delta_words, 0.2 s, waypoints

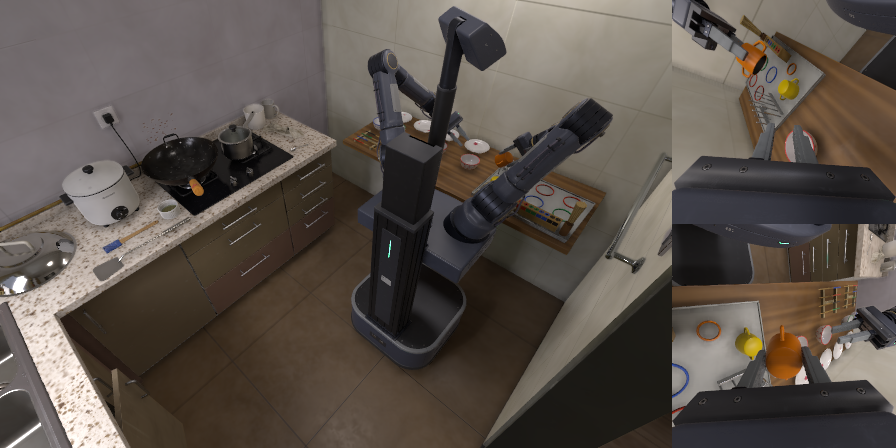R 653 856 1174, -46 77 45, -54 -64 55, 49. L 527 877 1338, 65 58 -48, -68 73 -5, 26. Base. Camera 1782, -2 72 70, 100 3 0

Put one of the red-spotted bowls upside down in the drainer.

R right 9 down 9 near 24 tipnear 6 tipright 7 close 6 L right 5 down 10 near 4 tipaway 3 ccw 5 tipleft 8 B500500500
